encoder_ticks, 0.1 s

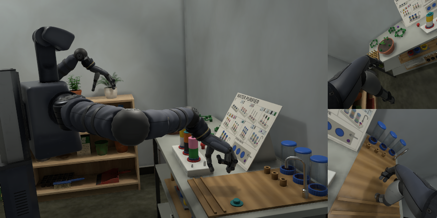R joints 101 83 -109 112 52 -70 76, 498 -472 85, 0 -1 -100, 79 -61 0, 41, tips 15 19 124, 24 75 125, 6 75 125, -10 40 66, -21 39 60. L joints 89 89 -50 120 96 -90 23, 403 378 313, 0 0 -100, -98 18 0, 96, tips 15 12 123, 21 -106 124, 4 -106 125, -13 -107 122, -28 -104 102. Torso joints 598. Base. Camera -161 -1179 502, 51 83 -20, 84 -53 -5
3194,2996,813,3327,2637,1253,2908,41,15,19,124,24,75,125,6,75,125,-10,40,66,-21,39,60,3064,3059,1483,3417,3141,1027,2311,96,15,12,123,21,-106,124,4,-106,125,-13,-107,122,-28,-104,102,598,0,0,2048

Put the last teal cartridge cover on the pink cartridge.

3166,3055,813,3280,2638,1329,2832,42,15,18,124,24,75,125,6,75,126,-10,40,66,-21,39,60,3064,3059,1483,3418,3140,1027,2311,96,15,12,123,21,-106,124,4,-106,125,-13,-107,122,-28,-104,102,598,0,0,2048
